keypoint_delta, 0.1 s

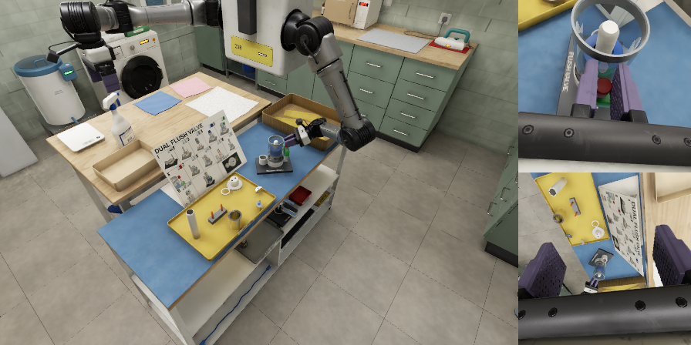R -461 391 800, 0 100 -5, -71 4 70, 94. L 140 861 1115, -89 44 -8, -9 0 100, 17. Base. Camera 1012, 0 69 72, 100 0 0

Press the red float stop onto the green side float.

R500500500 L500500500499500511501500489 B500500500
